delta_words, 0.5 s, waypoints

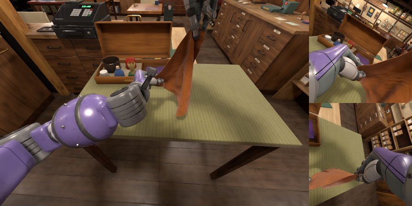R 117 113 359, 14 93 -34, 74 14 66, 0, tips 13 39 125, 24 47 125, 6 50 126, -10 43 55. L 17 270 360, 69 46 55, 62 0 -78, 0, tips 16 -39 125, 24 -49 125, 6 -48 126, -11 -42 56. Base. Head 3 48. Camera 440, 0 74 67, 100 0 0

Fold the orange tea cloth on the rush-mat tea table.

R right 20 down 10 near 50 tipnear 2 ccw 11 tipleft 10t503518494i498493498m499492496r500499501 L left 20 up 20 near 50 tipnear 12 cw 13 tipleft 12t501483494i498508497m500508496r500500500 B501500500
